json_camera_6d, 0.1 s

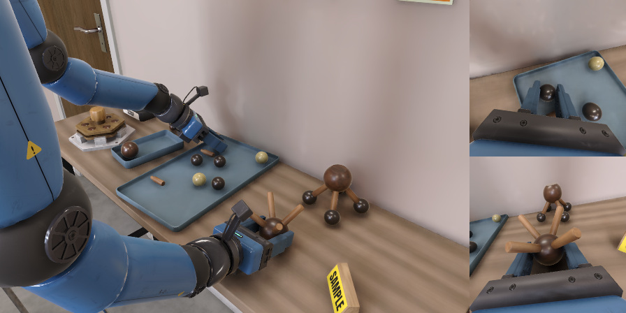R 74 145 737, 67 -12 73, 73 33 -61, 58. L -43 -36 1064, 70 49 52, 29 47 -83, 32. Base. Camera 1327, -4 -86 -50
{"right": {"position": [0.074, 0.145, 0.737], "rotation": [0.166, -0.938, -0.306, 0.726, 0.326, -0.606], "gripper": 0.058}, "left": {"position": [-0.043, -0.036, 1.064], "rotation": [0.651, -0.735, -0.188, 0.291, 0.471, -0.833], "gripper": 0.032}, "base": [0.000, 0.000, 0.000]}

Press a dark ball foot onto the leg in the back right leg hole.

{"right": {"position": [0.074, 0.147, 0.738], "rotation": [0.173, -0.938, -0.302, 0.727, 0.328, -0.604], "gripper": 0.048}, "left": {"position": [-0.041, -0.048, 1.055], "rotation": [0.657, -0.730, -0.189, 0.287, 0.475, -0.832], "gripper": 0.000}, "base": [0.000, 0.000, 0.000]}
